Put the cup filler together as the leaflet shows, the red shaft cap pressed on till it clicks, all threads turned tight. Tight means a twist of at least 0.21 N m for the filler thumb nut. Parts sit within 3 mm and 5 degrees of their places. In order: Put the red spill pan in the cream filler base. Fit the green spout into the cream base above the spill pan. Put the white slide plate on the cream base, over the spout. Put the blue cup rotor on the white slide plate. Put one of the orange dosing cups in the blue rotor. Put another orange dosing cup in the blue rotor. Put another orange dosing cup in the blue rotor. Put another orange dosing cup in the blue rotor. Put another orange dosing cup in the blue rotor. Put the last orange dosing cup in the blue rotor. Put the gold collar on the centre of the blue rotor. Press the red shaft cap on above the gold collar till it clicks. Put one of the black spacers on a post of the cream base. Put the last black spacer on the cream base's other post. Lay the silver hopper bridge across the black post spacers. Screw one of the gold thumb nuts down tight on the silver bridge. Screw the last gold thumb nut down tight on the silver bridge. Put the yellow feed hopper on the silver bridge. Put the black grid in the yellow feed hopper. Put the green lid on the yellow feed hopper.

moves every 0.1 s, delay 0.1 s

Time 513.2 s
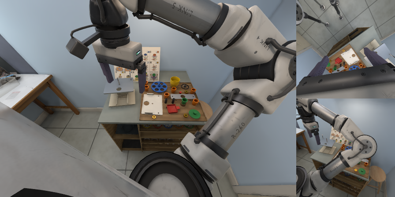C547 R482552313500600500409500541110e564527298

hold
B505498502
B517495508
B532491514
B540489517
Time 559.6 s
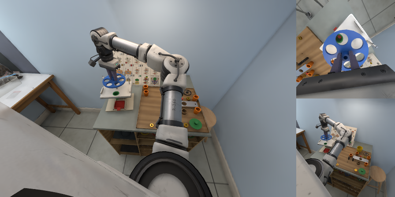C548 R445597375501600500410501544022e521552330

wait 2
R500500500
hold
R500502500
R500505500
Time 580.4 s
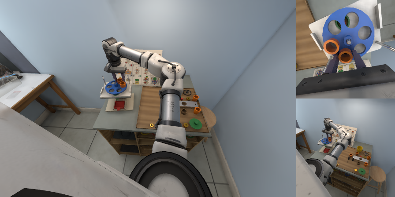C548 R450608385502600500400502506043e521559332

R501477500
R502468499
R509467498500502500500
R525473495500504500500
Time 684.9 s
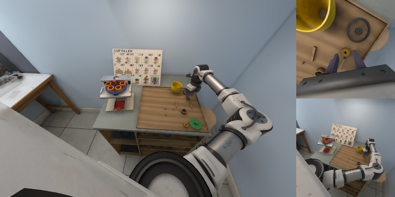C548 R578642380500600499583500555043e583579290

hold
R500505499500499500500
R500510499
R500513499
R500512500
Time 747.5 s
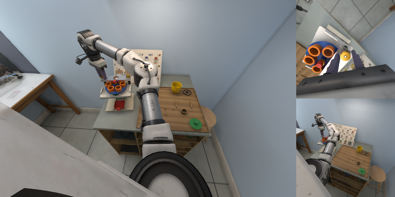C548 R424600385502600501405501532038e494559332

R499500500499445500500
R500500500499445500500
R500500500500446500500
R500500500500449499482
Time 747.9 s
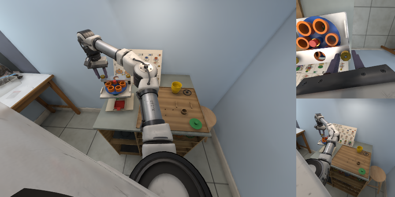C548 R424600385501600501407501463038e494560332

R500500500500467499500
R500500500500486500500
hold
hold
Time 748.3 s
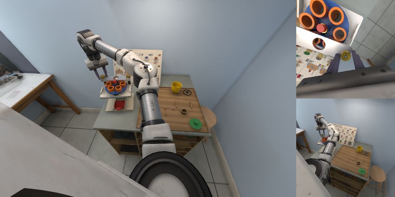C548 R424600385501600501423501437028e494560332

hold
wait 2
R500500500500523500500
R500500500500545500500
R500500500500554500500
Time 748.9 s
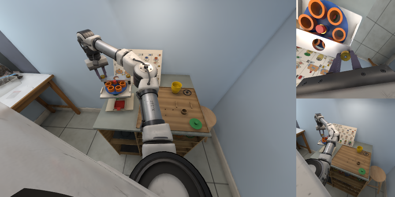C548 R424600385502600500406502465028e494560332

R500500500500554500500
R500500500501554500500
R500500500501555500500
R500500500500555501500
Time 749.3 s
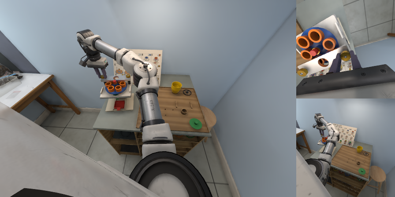C548 R424600385502600501406501533028e494559332

R500500500500555501500
R500500500500554500500
R500500500501554500500e501502500
R500500501501555500500
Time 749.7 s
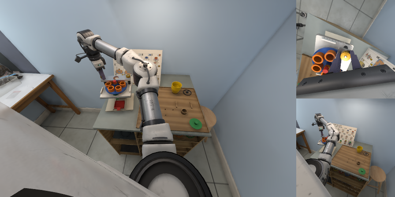C548 R424600385502600500458501591028e494558332

R500500501501555501500
R500501501501555501500
R500501501500555500500
R500500501500555500500
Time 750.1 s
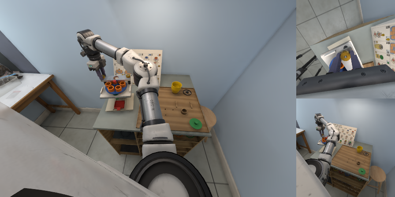C548 R424600385501600500537499593028e494558332

R500500501501555500500
R500500501501554500500
R500501501501554500500
R500501501501555500500
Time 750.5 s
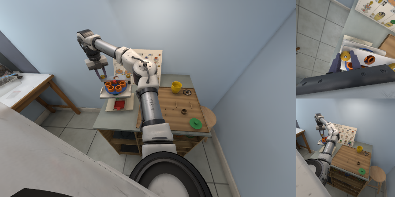C548 R424600385502600500596498529028e494556332

R500501501501555500500
R500501501500555500500
R500501501500555500500
R500501501501555500500
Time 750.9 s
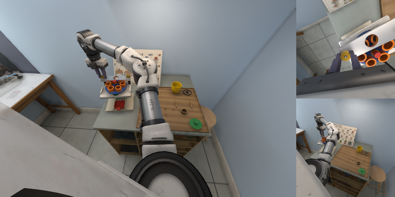C548 R424600385502600500587499450028e494555331

R500501501501555500500
R500501501501554501500
R500501501501554501500
R500501501500555500500
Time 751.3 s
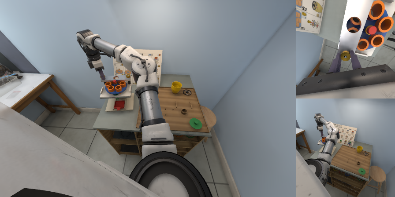C548 R423600385501600501525500403028e494553331

R500501501500552500510
R500501500500533500509
R500501500500514500500
hold
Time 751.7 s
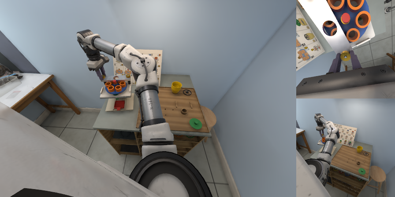C548 R423600385502600500475501403033e494552331

hold
R500499500
hold
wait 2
R500500500500478500500
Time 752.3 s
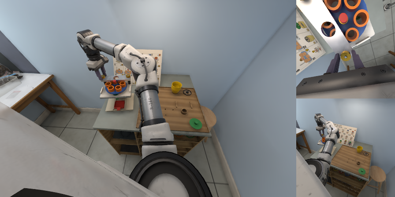C548 R424600385502600500474501403037e494552330

R500500500500457500500
R500500500500449500500
R500500500500448500500
R500500500500448500500
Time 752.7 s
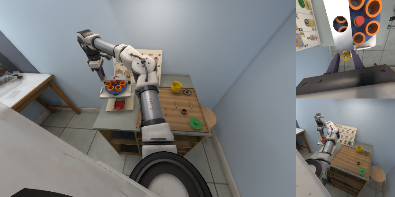C548 R424600385501600501541500409037e494553331

R500500500500448500500
R500501500500447500500
R500501500500447499500
R500500500500448499500
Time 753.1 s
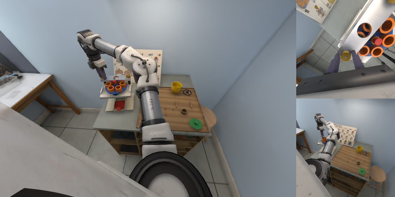C548 R424601385502600501593499464037e494555331

R500499500500448500500
R500500500500448500500
R500500500500448500500
R500500500500448500500
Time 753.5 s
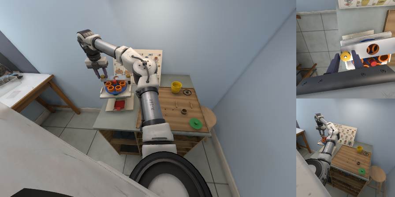C548 R424600385502600501596498530037e494556332

R500500500500448500500
R500500500500448500500
R500500500500447499500
R500500500500447499500
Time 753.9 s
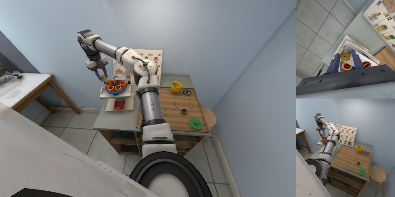C548 R424600385502600501539498592037e494557332

R500500500500448500500
R500500500500448500500
R500500500500448500500
R500500500500448499500
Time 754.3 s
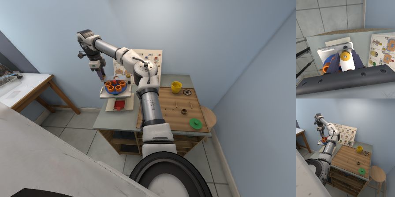C548 R424600385501600501464499593037e494558332

R500500500500448499500
R500500500499448500500
R500500500499448500500
R500500500500448499500
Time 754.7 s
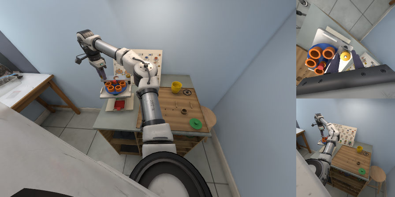C548 R424600385501600501409501542037e494559332

R500500500500451499483
R500500500500468500500
R500500500500487500500
R500500500500497500500
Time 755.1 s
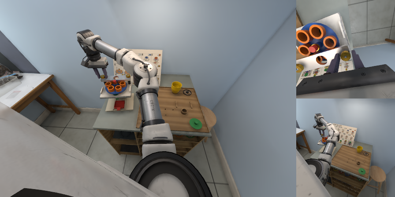C548 R424600385501600501400501496037e494559332

R500500500
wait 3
R500500500500500500490
hold
hold
R500500500500521500500
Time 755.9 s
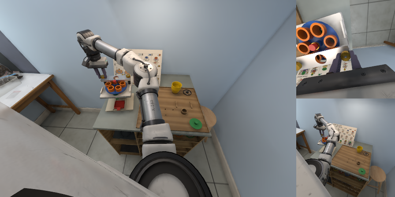C548 R424600385502600501400502498028e494559332

R500500500500543500500
R500500500500552500500
R500500500500552501500
R500500500501552501500
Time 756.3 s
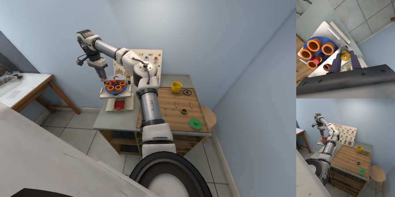C548 R424600385502600500419501559028e494558332

R500500500501552500500
R500500500500552500500e500502500
R500500500500552501500
R500500501500553501500
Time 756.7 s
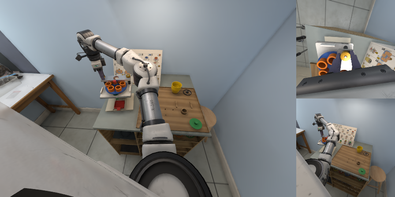C548 R424600385501600500493500600027e494559332

R500500501501553500500
R500500501501552500500
R500500501501552500500
R500500501501552500500
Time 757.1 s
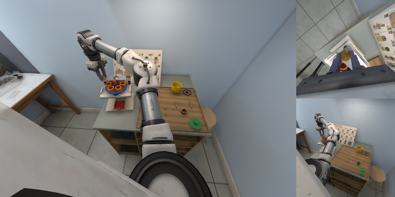C548 R424601385502600500557499582027e494558332

R500500501501553500500
R500500501501553500500
R500500501501552500500
R500500501501552500500
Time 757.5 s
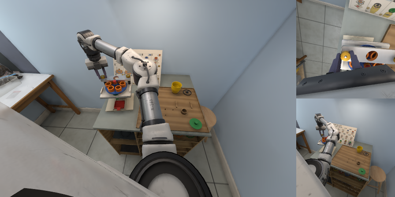C548 R424601385502600500599498510027e494556332

R500500501501552500500
R500500501501552500500
R500500501501553500500
R500500501500553500500
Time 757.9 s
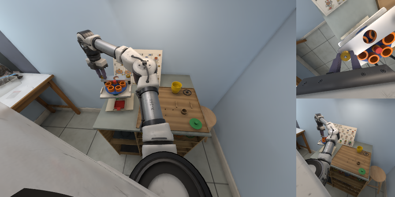C548 R424601385502600501578499438027e494555331

R500500501500552500500
R500500501501552500500
R500500501501552500500
R500500501501552500500
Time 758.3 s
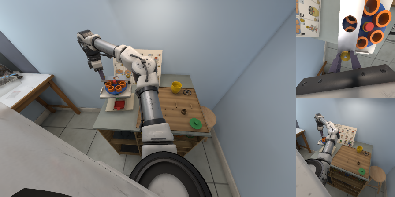C548 R423601385502600500523500403027e494553331

R500500501501549501510e503500500
R500500501501532501500
R500500500500514500500
hold
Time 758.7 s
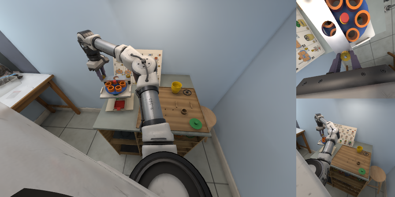C548 R424601385502600500474501404037e494553331

hold
hold
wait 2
R500500500500478500500
R500500500500457500500
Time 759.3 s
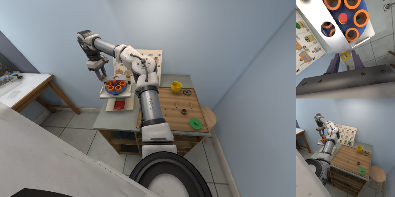C548 R423601385502600500486501401037e494553331

R500501500500449500500
R500500500500448500500
R501500500500448500500
R500500500500448500500
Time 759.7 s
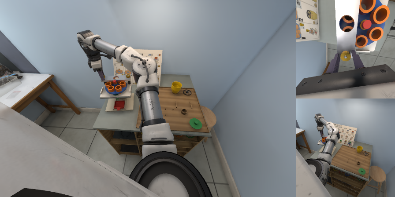C548 R424601385501600501558500418037e494555331

R500500500500447500500
R500500500500447499500
R500500500500448499500
R499500500500448500500
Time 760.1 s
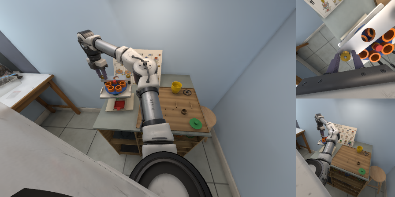C548 R424601385502600501598498482037e494556332

R500500500500448500500
R501500500500448500500
R500500500500448500500
R500500500500448500500
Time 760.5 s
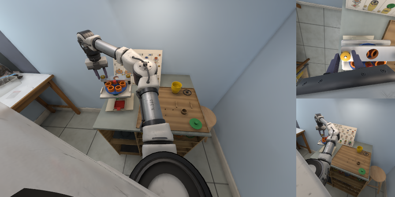C548 R424601385501600501588498547037e494557332

R500500500500448500500
R500500500500447500500
R500500500500447499500
R500500500500448499500
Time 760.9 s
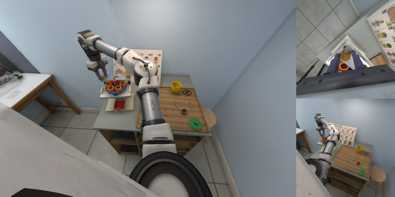C548 R424601385502600501521499598037e494558332

R499500500500448500500
R500500500500448500500
R500500500500448500500
R500500500500448499500
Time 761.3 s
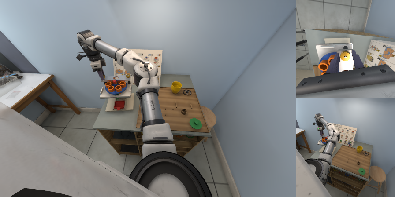C548 R424601385501600501455500589037e494559332

R500500500500448499500
R500500500499448500500
R500500500499448500500
R500500500500451500483
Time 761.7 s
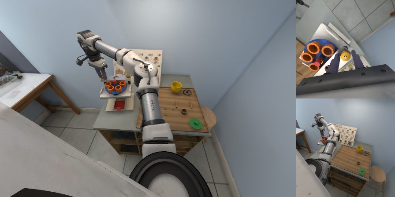C548 R424601385501600500403501524037e494560332

R500500500500468500500
R500500500500487500500
R500500500500497500500
hold
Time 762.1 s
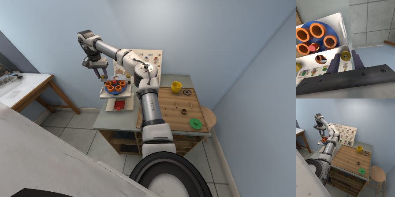C548 R423601385501600500400501495029e494560332

hold
hold
hold
R500500500500523500490
R500500500500546500500
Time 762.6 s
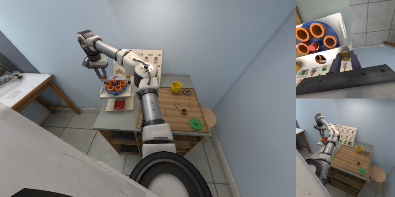C548 R424601385501600500400501507028e494560332

R500500500500555500500
R500500500500556500500
R500500500500556500500
R500500500500556500500
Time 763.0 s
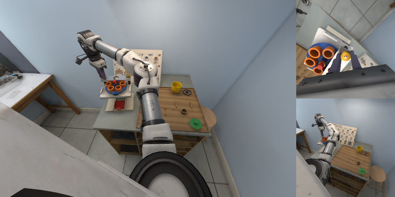C548 R424601385501600500437500578028e494559332

R500500501500557500500
R500500501501557500500
R500500501501556500500e501501500
R500500501501556500500
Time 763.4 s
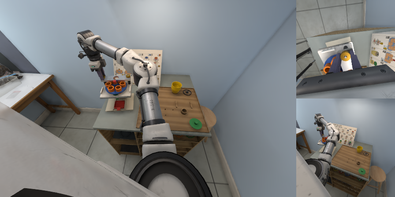C548 R424601385502600500525499597028e494558332

R500500501501556500500
R500500501501556500500
R500500501501557500500
R500500501501557500500
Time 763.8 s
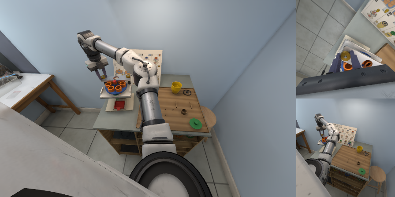C548 R424601385502600500588499547028e494558332

R500500501501556500500
R500500501501554500500
R500500501501542500500
R500500501501529500500
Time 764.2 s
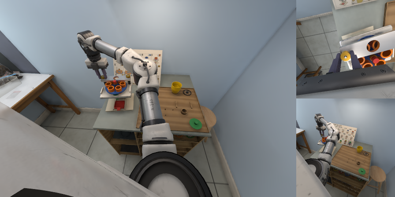C548 R424601385502600500599498485028e494556332

R500500501501522500500
R500500501500520500500
R500500501500519500500
R500500501501519500500
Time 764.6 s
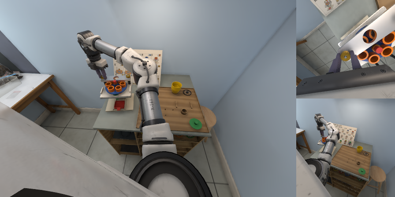C548 R424601385502600500589499455028e494556332

R500500501501519500500
R500500501500519500500
R500500501500519500500
R500500501500519500500
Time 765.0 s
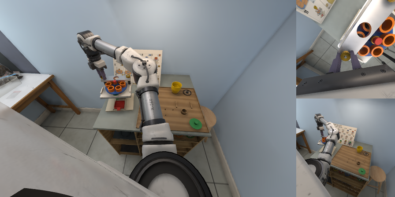C548 R424601385502600500573499432028e494555331

R500500501500519500500
R500500501501519500500
R500500501501519500500
R500500501500519501500
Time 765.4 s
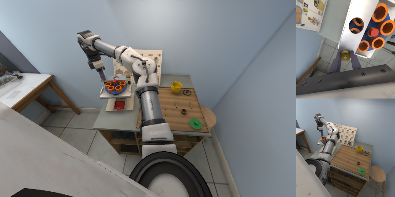C548 R424601385502600501552500415028e494555331

R500500500500515501500
R500500500500510500500
R499500500500507500500
R499500500500506500500
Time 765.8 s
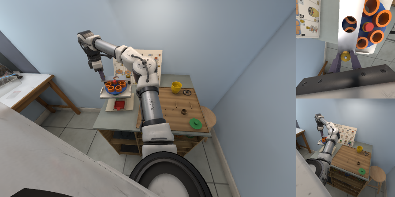C548 R424601385502600500536500407028e494554331

R499500500500506500500
R500500500500507500500
R500500500500512500500
R500500501500517500500
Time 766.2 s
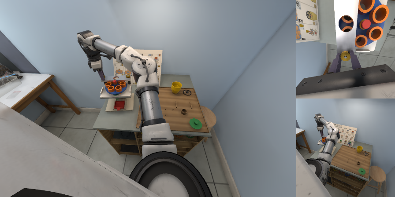C548 R424601385502600500523500403028e494554331

R500500500500519500500
R500500500500499500500
hold
hold
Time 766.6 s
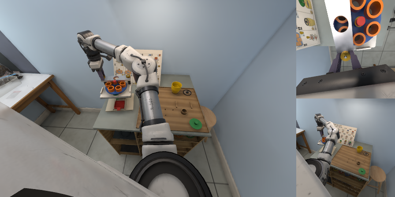C548 R424601385502600500520500402027e494554331

hold
hold
R500500500500501500500
R500500500500503500500
R500500500500504500500
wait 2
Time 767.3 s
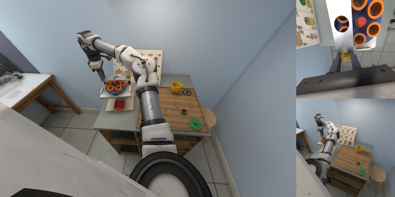C548 R424601385502600500517500402027e494554331

hold
hold
R500500500500501500510
R500500500500501500509
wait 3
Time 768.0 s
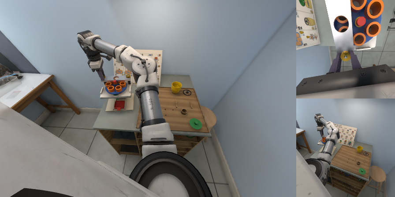C548 R424601385502600500516500401036e494554331

hold
R500495500
R500486500
R507479501
R518478502
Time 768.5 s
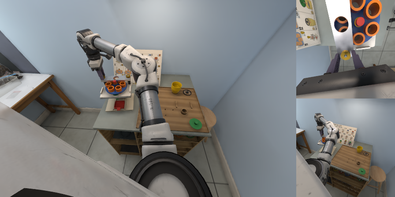C548 R424597385502600500516500401036e494551330

R532483504500499500500
R544490505500498500500
R551496506500498500500
R553500506500498500500
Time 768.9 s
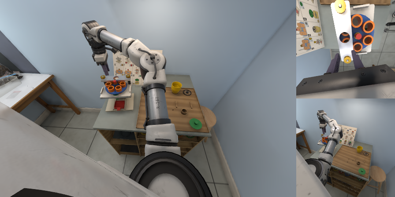C548 R439591387502600501518500402036e509548330

R553503506500498500540
R553504506499498500540
R553506506499498500540
R553507506500498500540
